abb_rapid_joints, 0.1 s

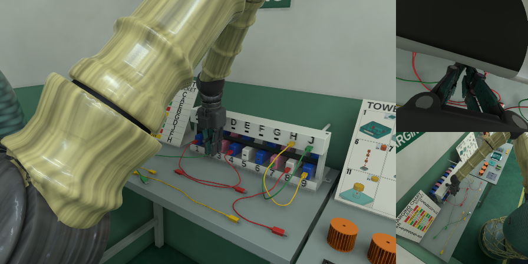R joints 140 16 25 108 -50 -41 58, 736 -136 66, 13 -3 -99, -17 -98 0, 12. Torso joints 500. Base. Camera -48 -472 435, 84 42 -34, 46 -89 2
MoveAbsJ [140.0,16.1,24.8,108.5,-49.7,-41.2,58.0], vmax, fine, tool0;
g_MoveTo 12.1;
Set_torso [500.5];
Set_base [0.0,0.0,0.0];

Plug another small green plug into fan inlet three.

MoveAbsJ [139.3,16.3,25.0,107.2,-49.2,-42.0,56.9], vmax, fine, tool0;
g_MoveTo 7.6;
